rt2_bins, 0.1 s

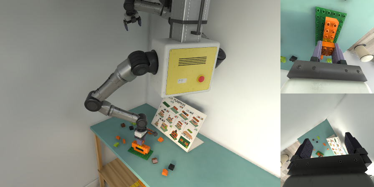R 548 118 806, 45 -27 -85, -2 -95 30, 94. L 99 188 96, 0 0 -100, -65 76 0, 31. Base. Camera -818 513 947, 85 -29 -44, -31 -95 2

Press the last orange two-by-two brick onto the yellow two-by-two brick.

0 128 128 128 128 128 128 0 128 128 128 128 128 128 254 128 128 128
